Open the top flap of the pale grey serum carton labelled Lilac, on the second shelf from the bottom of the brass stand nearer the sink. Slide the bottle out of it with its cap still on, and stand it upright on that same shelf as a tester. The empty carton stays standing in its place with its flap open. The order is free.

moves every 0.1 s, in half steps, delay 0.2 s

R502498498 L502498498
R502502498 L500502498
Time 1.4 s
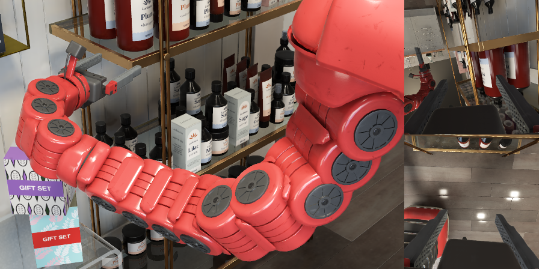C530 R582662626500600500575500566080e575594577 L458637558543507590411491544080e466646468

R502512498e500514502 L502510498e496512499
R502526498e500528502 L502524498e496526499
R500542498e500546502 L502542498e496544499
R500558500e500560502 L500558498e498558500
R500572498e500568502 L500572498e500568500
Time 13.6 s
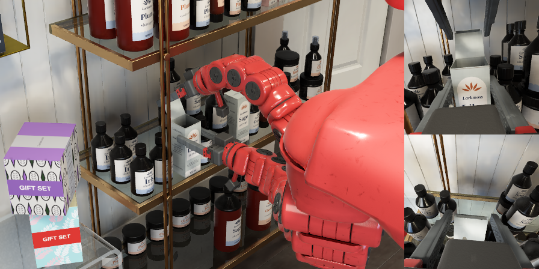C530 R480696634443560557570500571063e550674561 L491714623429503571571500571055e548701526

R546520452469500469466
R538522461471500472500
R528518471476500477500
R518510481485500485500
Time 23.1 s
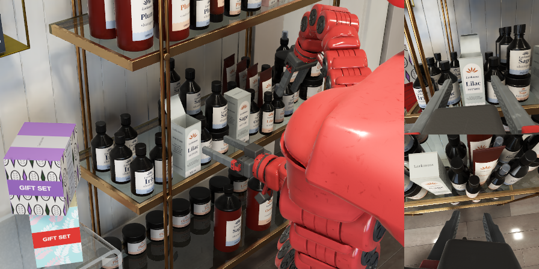C530 R557702659477591534584500554038e578650587 L508712606429504571571500571064e550712508

hold
hold
hold
hold
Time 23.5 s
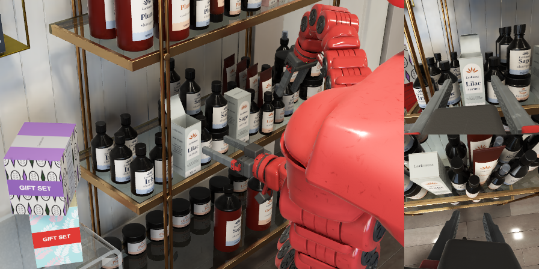C530 R557702659478591534584500554038e578650587 L508712606429504571571500571064e550712508

hold
hold
hold
hold
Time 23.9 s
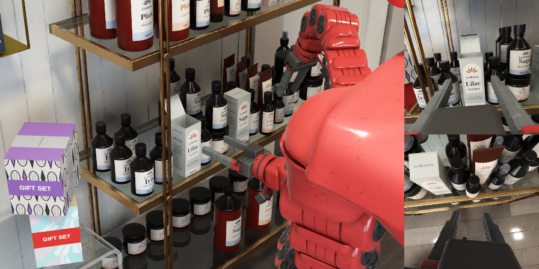C530 R557702659478591534584500554038e578650587 L508712606429504571571500571064e550712508

done
